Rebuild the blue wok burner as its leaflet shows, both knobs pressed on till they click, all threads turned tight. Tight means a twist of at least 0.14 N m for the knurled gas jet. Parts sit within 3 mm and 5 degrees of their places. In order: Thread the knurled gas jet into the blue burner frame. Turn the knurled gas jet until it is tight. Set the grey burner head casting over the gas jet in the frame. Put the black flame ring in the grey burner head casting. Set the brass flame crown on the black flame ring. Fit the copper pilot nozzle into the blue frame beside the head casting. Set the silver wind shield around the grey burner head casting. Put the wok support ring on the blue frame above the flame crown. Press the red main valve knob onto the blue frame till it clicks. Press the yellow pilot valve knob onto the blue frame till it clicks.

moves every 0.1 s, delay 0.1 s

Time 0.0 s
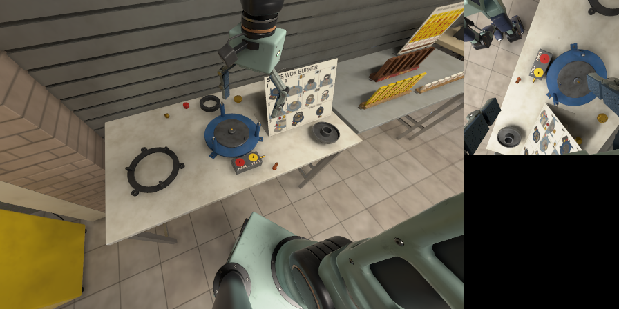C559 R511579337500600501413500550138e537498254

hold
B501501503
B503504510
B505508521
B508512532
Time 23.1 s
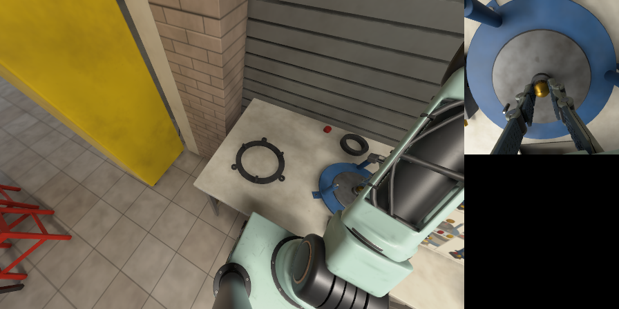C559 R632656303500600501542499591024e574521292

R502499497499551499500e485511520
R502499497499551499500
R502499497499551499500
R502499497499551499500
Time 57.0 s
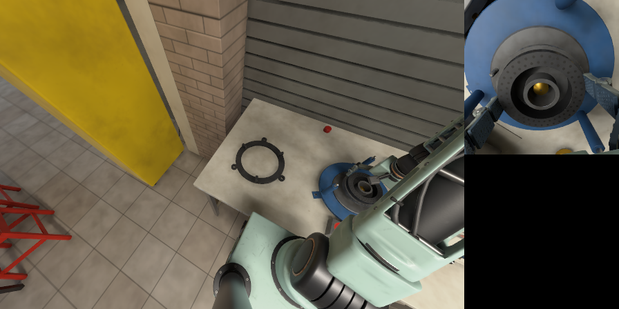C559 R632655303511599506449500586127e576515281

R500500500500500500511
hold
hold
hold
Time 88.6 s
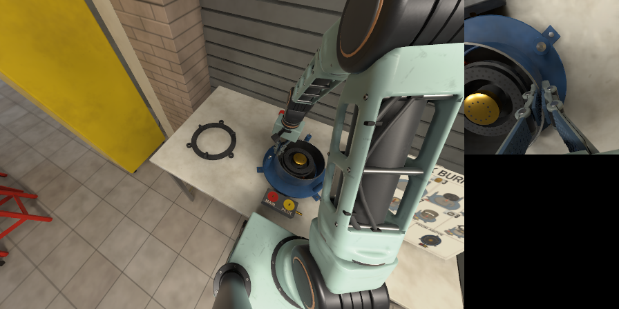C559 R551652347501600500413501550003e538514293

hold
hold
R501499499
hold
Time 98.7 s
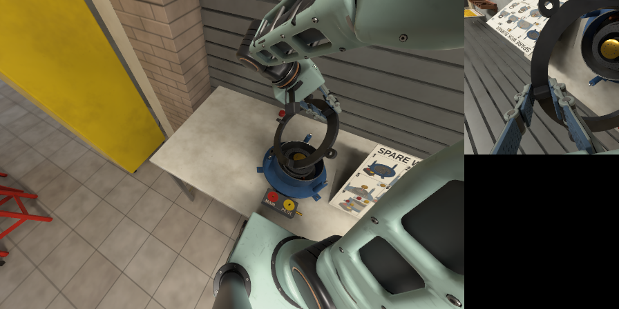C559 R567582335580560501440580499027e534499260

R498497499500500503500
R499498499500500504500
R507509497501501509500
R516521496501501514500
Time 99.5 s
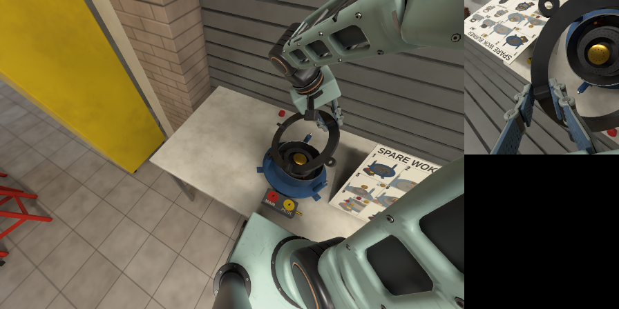C559 R577595334565576501424565500027e538498257

R522523499500501518500
R521525499501500519500
R520526499501500519500
R518525500500501519500
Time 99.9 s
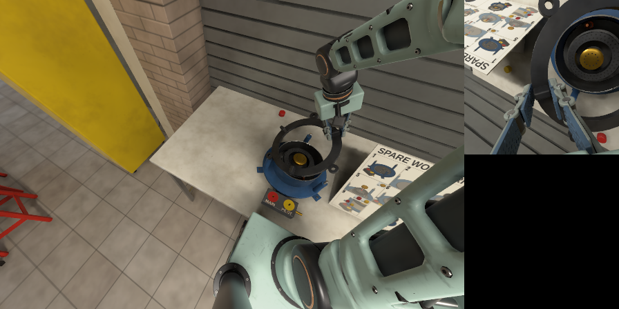C559 R587608334544590501410544499027e542499260

R516527500500501520500
R515527500500501520500
R512526499501501518500
R509525500500501517500
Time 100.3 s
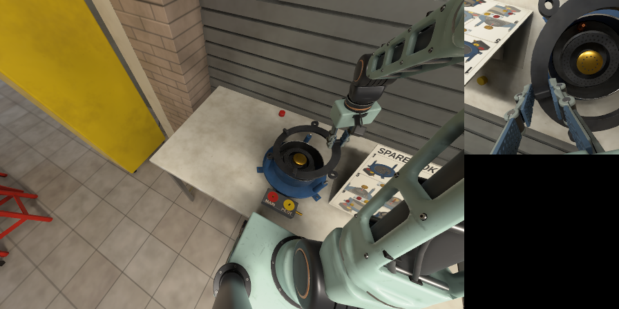C559 R595621334520598500402520500028e549502270

R506520499500501515500
R504513500500501512500
R501504499500501508500
R500498499
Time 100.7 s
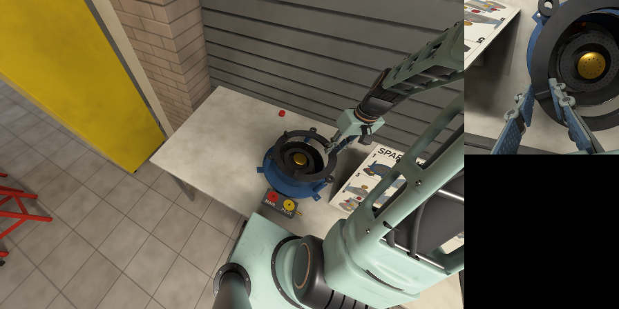C559 R598632334502600500400502499028e559507278

hold
hold
R500496498500501505500
R500498498500501507500
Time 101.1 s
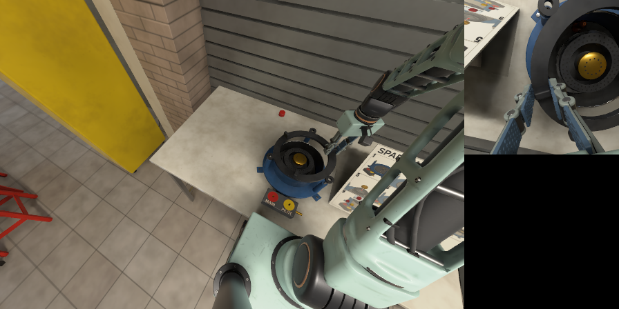C559 R599633334501600500400501499028e559508278

R500499498500501507500
R500499499500501507500
R500501499500501508500
R500504499500501508500
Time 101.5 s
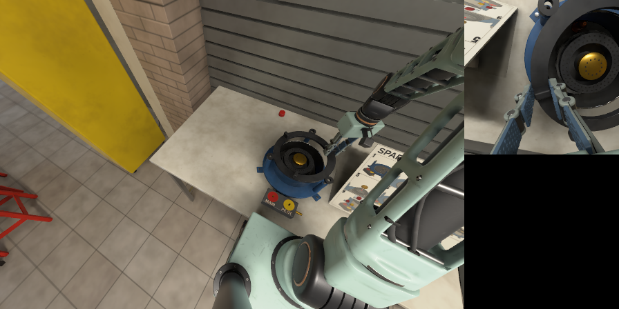C559 R599635334499600501400499499028e561508279

R500506498499501508500
R500506498499501508500
R500506498499501508500
R500504499499501508500
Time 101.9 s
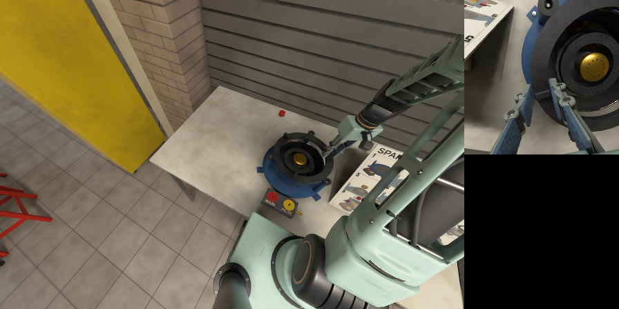C559 R599639334493600501400493499028e565511282

R500501499
hold
hold
hold
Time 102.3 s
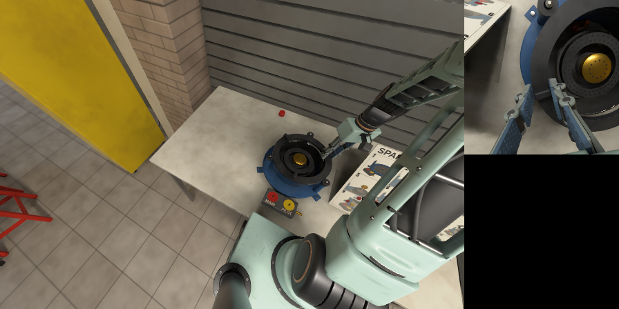C559 R600641334491600500400491499028e567512283

hold
R499500498500501503520
hold
hold
hold
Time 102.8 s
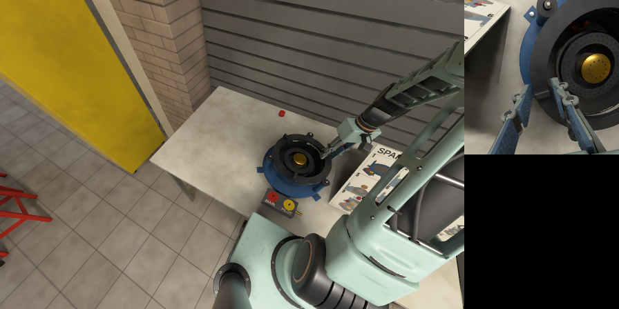C559 R600641334490599501401490500040e567512284

R500501500
hold
hold
hold
R500487500
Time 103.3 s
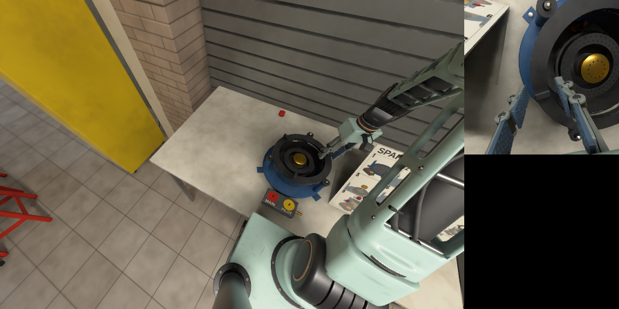C559 R600641334488599500401488500048e568513284

R499474502
R497467511501501500500
R494471522502503499500
R490484535503505499500
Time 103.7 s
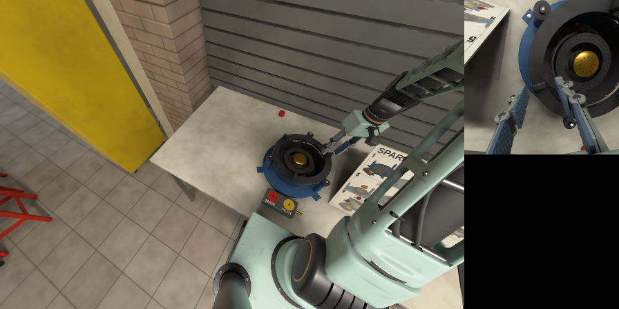C559 R599632336488599501401488501048e565510280

R486499545503507499500
R486508550504508498500
R486511550505508497500
R486511548505508497500
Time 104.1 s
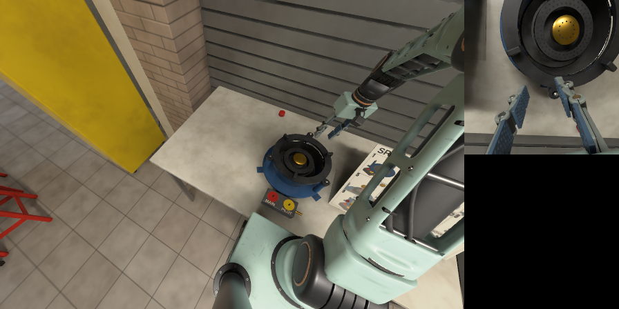C559 R594629355491599507401490510048e563513286

R486511549505508497500
R486511548505508497500
R486511548505508497500
R486512549506509497500
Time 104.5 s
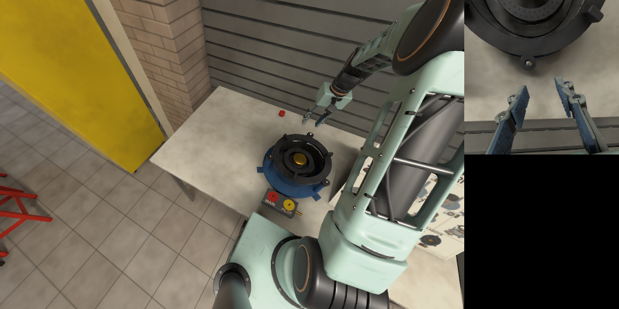C559 R588634376496599514403493521048e559520298

R487512549505509497500
R486512549505508496500
R486512549505508496500
R487513547505508496500
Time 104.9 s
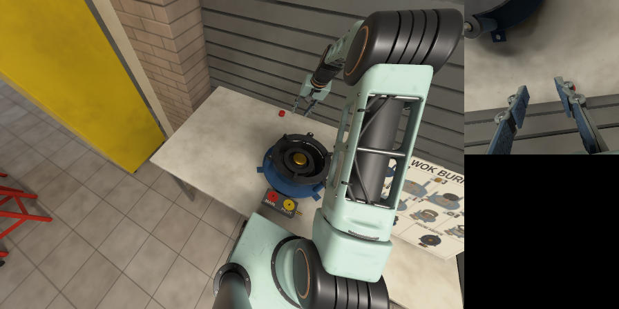C559 R581639398503598520406496534048e553532310

R487517547504508496500
R488523543504507496500
R490527537504506497500
R494528525504505497500
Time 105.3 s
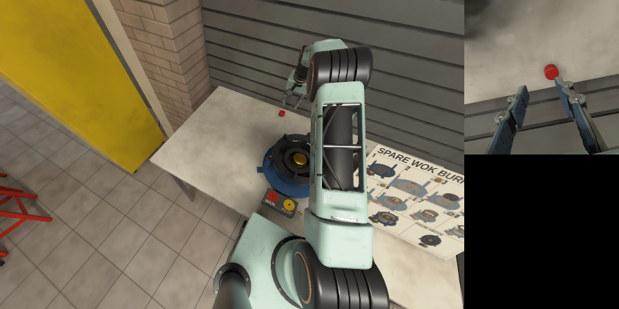C559 R576647418511596524410499544048e547550321

R498525513503504498500
R499515505
hold
hold
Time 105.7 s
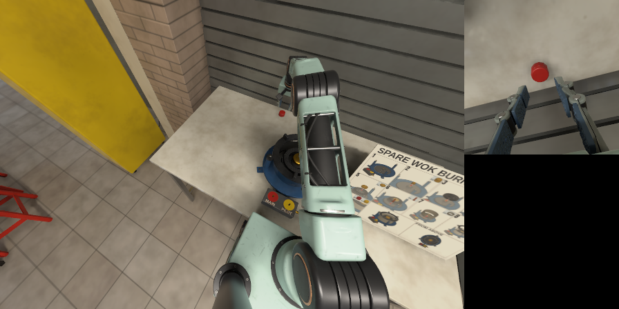C559 R574657425515595526413500550048e545562326

hold
R501510500500500499510
R501520500
R500524500
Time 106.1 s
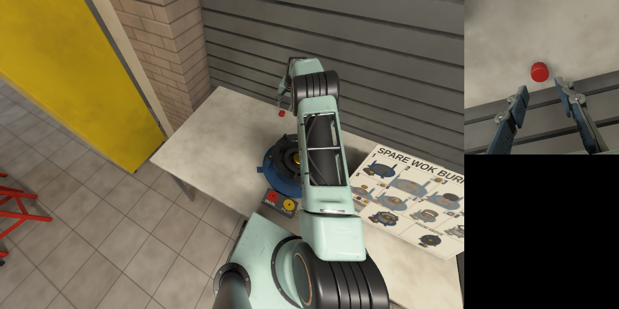C559 R574658425515595527413500550048e545562326

R500519500
R500514500
R500511500
R500506500
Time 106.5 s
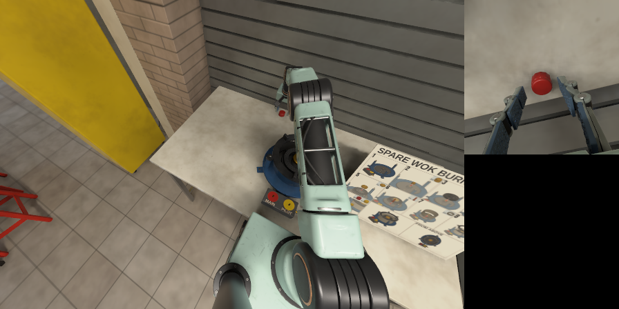C559 R574667425516595527413501550058e545568327

hold
hold
hold
R500500500500500500460
R500500500500500500460
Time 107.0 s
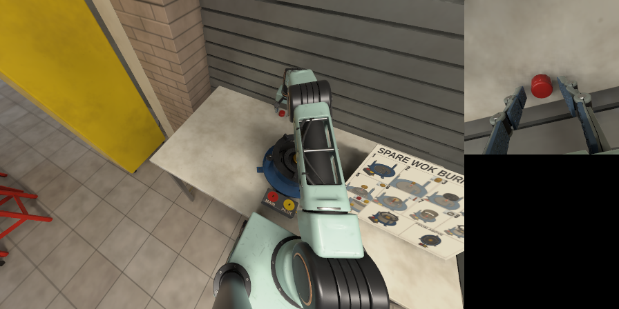C559 R574668425516595527413500550058e545569327

R500500500500500500460
R500500500500500500460
R500500500500500500465
hold
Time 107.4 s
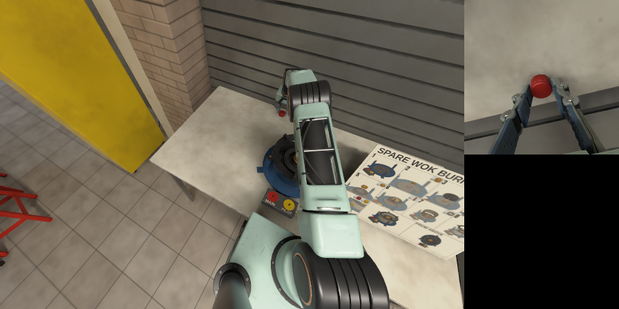C559 R574668425516595527413500550035e545569327

hold
hold
Re497501500
Re494502501
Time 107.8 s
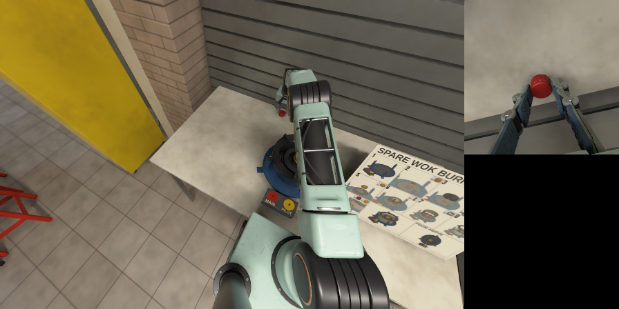C559 R574668425516595527413500550034e545569327

Re492502500
R501495500
R500482499500502500500
R499467497500506500500
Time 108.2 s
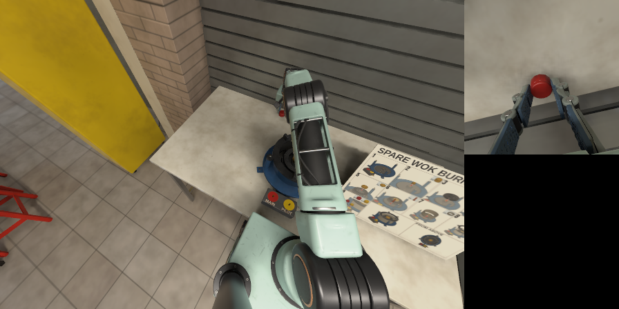C559 R574668425516595527413500550034e543569327

R498457491500510500500
R496453483499513500500
R493453475499516500500
R491458467499517500500
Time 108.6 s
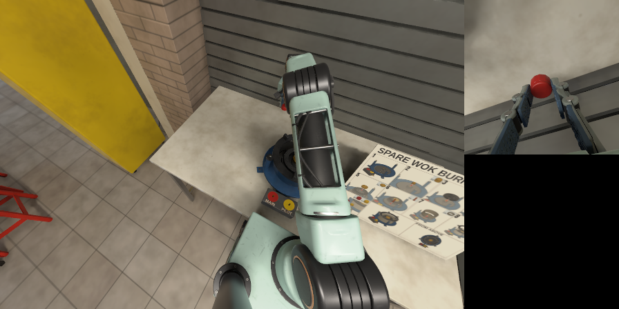C559 R573651421519595525421500561034e538556324

R490464460499517499500
R490471456499517499500
R489476453499519500500
R488480451499519500500
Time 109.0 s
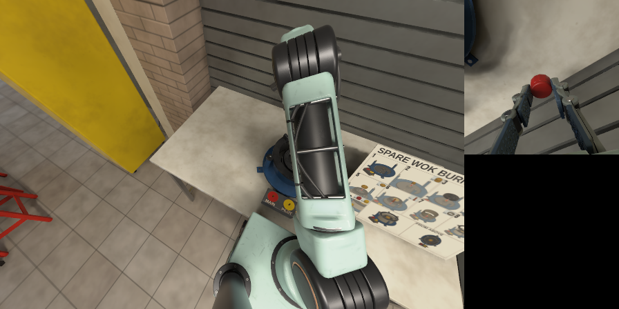C559 R569635405525595520439499579034e527537313

R487483450499519499500e473476471
R486485449499519499500e473478470
R487488450499519500500e478481472
R488490451498519500500
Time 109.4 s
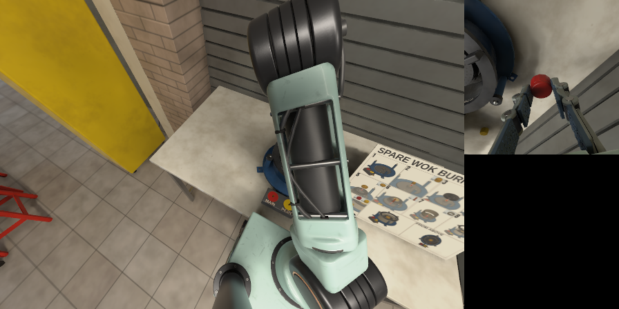C559 R563627383529595513463499593034e516524299

R488492449498519500500
R487494450499519499500
R487497450499519499500
R487498449499520500500
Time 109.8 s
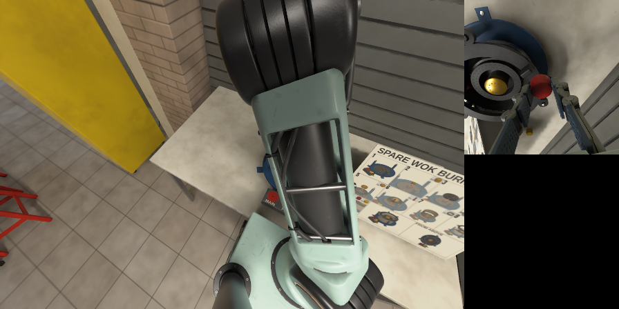C559 R557623361531595503491499600034e509517286

R487500449499519500500
R487503448499519500500
R487505448499519499500
R486508447499519499500
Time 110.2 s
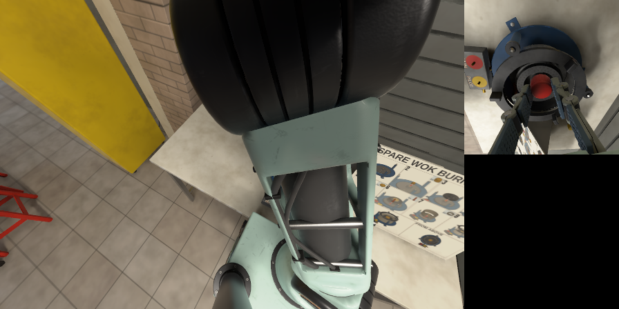C559 R551624339530595494519500598034e505511273

R486511449499518500500e493495475
R487516450499518500500e483502479
R488523453500517500500e479507485
R489530458500517500500
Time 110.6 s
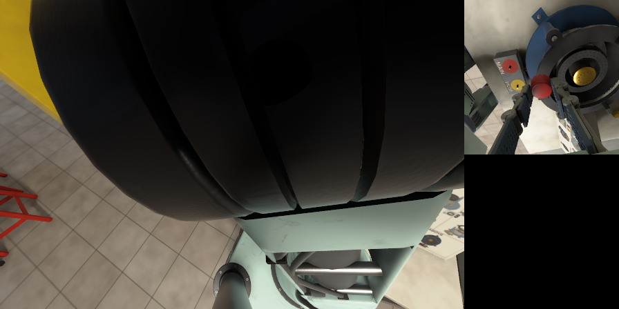C559 R545629316527595486546500589034e501509261

R492537466499516500500
R495540477499513500500
R497537486500511500500
R498527494501508501500
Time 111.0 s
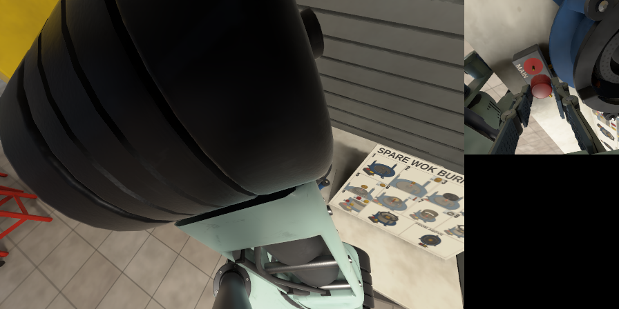C559 R541645301524595479565500576034e493515264

R499513498
hold
R500499500
hold
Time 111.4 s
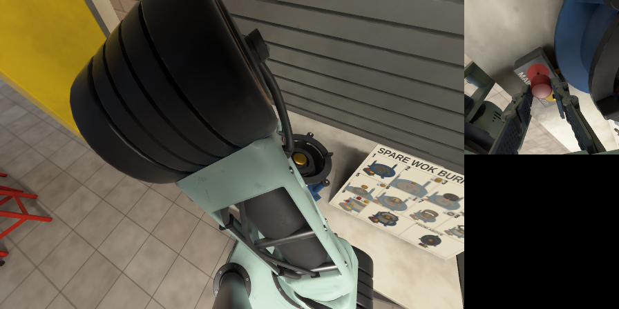C559 R541652299522595478570500571034e492518270

R500502500
R499508499
R498511499499500500500
R499510499
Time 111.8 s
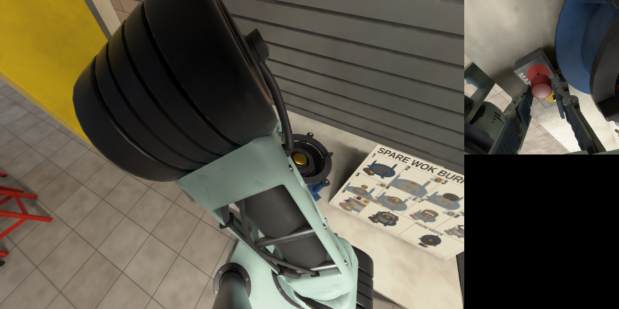C559 R541653299522595478570500571034e491519271

R500508500
R500507500
R500506500
hold
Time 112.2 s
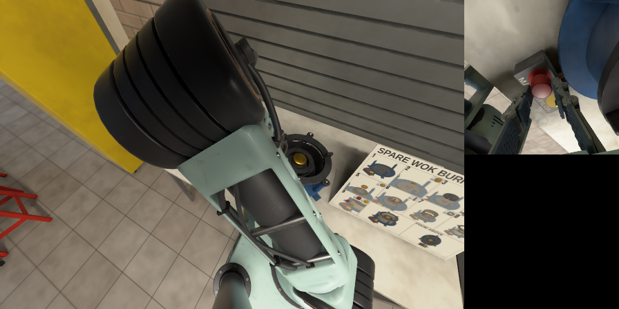C559 R540657299522595477570501571034e490521275

hold
hold
R500503500
R500506500
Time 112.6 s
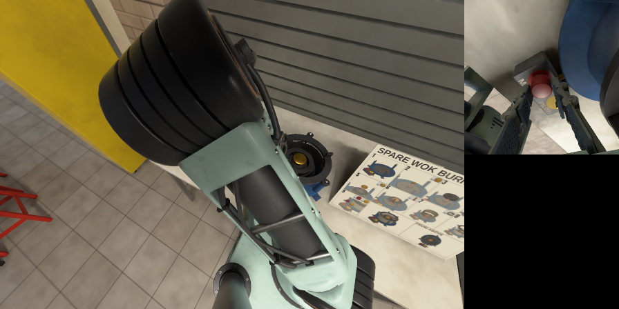C559 R540658299522595478570501571034e490521276

R500507500
R500506500
R500508500
R500509500
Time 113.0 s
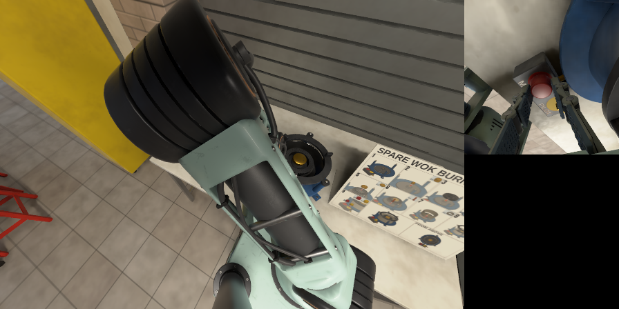C559 R540659299522595477570501571034e490522277

R500511500
R501511500
hold
hold
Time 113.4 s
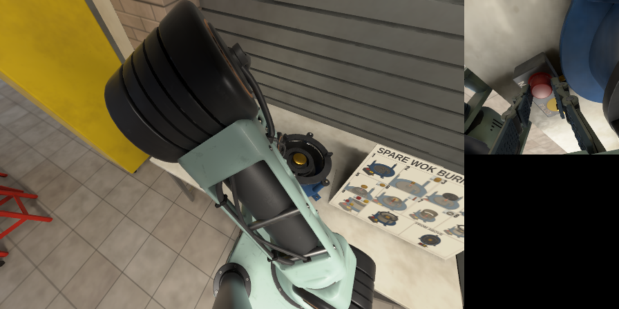C559 R540660300522595477570501571034e490523278

hold
hold
R501508500
R501506500
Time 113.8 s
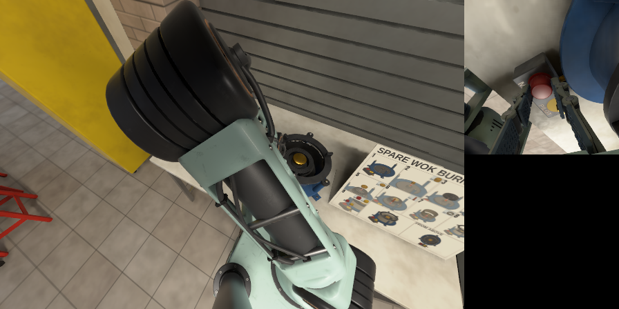C559 R540660299522595477570501571034e490523278

R501504500
R501503500
R501502500
R500501500
R500500501
R501499501
hold
hold
R500498501
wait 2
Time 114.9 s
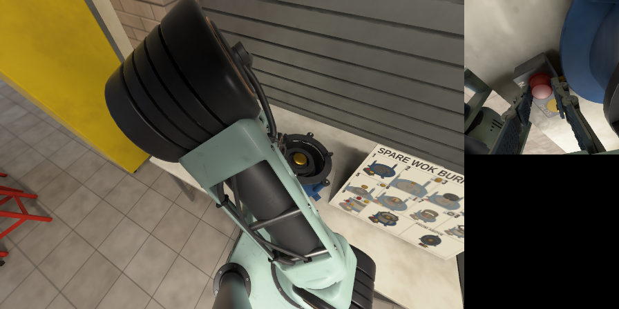C559 R540660299522595477570501571034e490523277

R500498501500500501524
hold
hold
R500500499
hold
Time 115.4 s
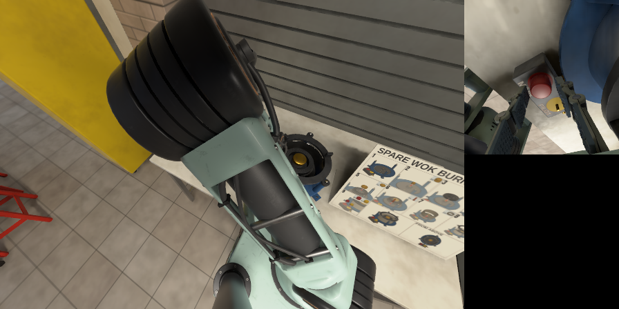C559 R540659299521595477570501571054e491522277

hold
hold
hold
Re495503498
Re488507496
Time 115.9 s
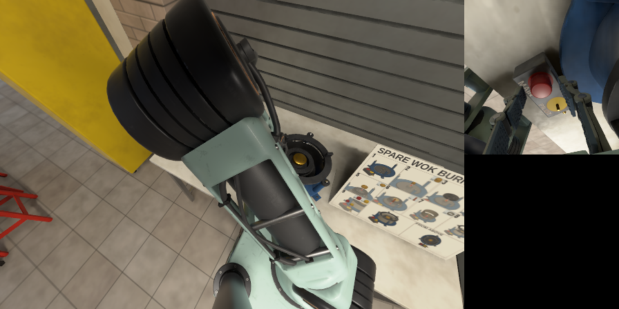C559 R540659299521595477570501571058e491522277

Re485510496
R500492501
R500478501501500500500e498490480
R502464502e505481470
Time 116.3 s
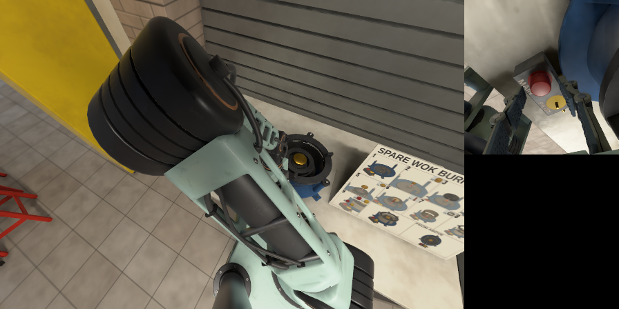C559 R540657299521595478570501571058e487524275

R504455503501500501500e512477466
R508451508501500501500e516477469
R513450512501500501500e514482475
R519455516501500501500e504494489
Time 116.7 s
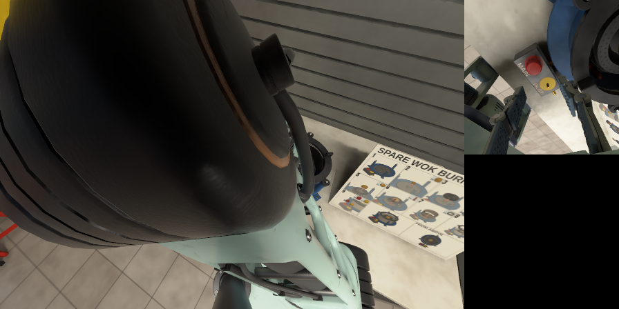C559 R543637302519596480570501571058e491515261

R524458522
R529465527501500500500
R534473530501500501500
R537479532501500501500
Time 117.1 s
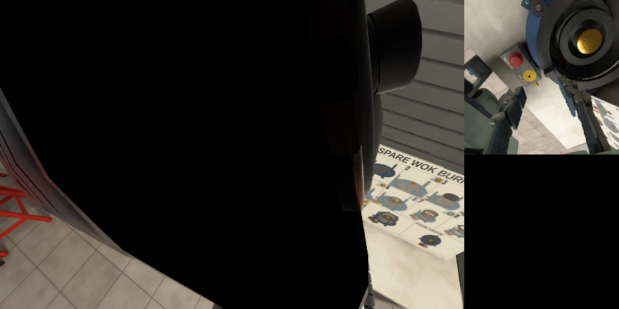C559 R554620312517597482570501571058e496511260

R539485534501500501500
R539490534502500501500
R541493534502500502500
R543494532502500502500
